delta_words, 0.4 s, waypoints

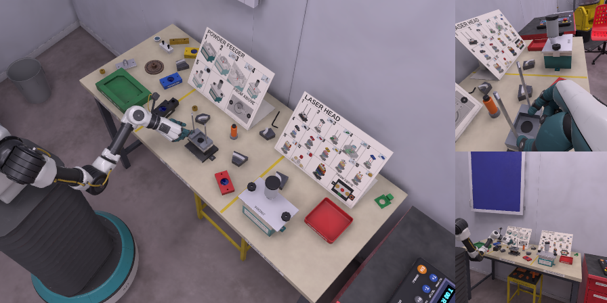R -171 1351 1005, 54 69 48, 69 -4 -72, 21, tips 15 22 124, 15 72 125, 6 43 73, -10 40 66, -21 40 59. Base. Camera 1503, 0 84 55, 100 0 0

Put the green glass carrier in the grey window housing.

R right 10 up 108 near 14 tipnear 7 ccw 13 tipleft 6 open 1t500500500i500501500m500500501r500500501l500500500 B500500500
